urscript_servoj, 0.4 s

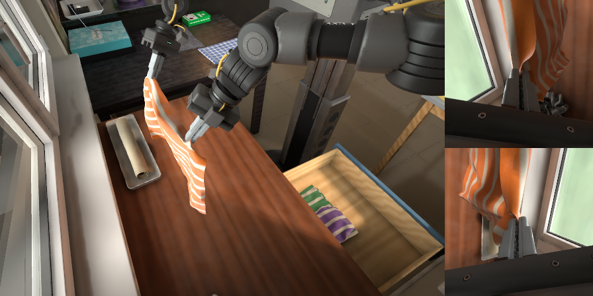R joints 89 24 -91 102 -65 -33 48, 633 -89 1176, 58 22 -78, 72 31 62, 3. L joints 95 39 -101 105 -55 -25 29, 643 209 1174, 57 -19 -80, -67 45 -59, 2. Torso joints 939. Camera 783 602 1606, -32 -57 -76, -86 51 -1
servoj([1.5477, 0.4201, -1.5861, 1.7791, -1.1373, -0.5747, 0.8320]) # right
rq_move(249) # right
servoj([1.6534, 0.6810, -1.7617, 1.8249, -0.9516, -0.4318, 0.5007]) # left
rq_move(249) # left
set_torso([0.939])

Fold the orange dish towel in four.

servoj([1.5668, 0.4267, -1.6130, 1.7826, -1.1151, -0.5560, 0.6259]) # right
rq_move(254) # right
servoj([1.6909, 0.6817, -1.8233, 1.8311, -0.9124, -0.4187, 0.2449]) # left
rq_move(255) # left
